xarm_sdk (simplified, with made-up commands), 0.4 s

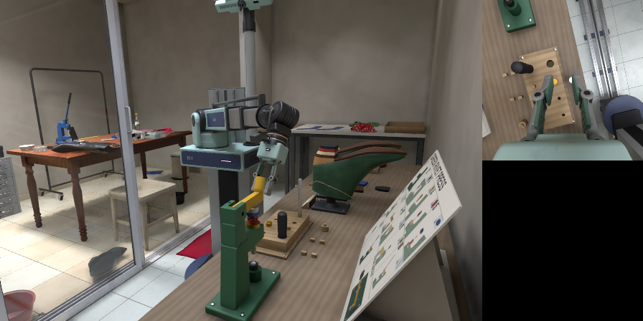R 555 491 146, 47 -12 -87, -22 -98 1, 31. Base. Camera 1337 843 420, -86 -46 -22, -46 89 -3
arm.set_servo_cartesian([554.8, 490.8, 145.6, 179.2, -29.0, -12.4])
arm.set_gripper_position(272)
base.move(0.0, 0.0, 0.0)

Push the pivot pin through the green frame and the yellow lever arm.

arm.set_servo_cartesian([529.8, 473.5, 87.6, 180.1, -35.1, -15.7])
base.move(-0.2, 0.0, 0.0)
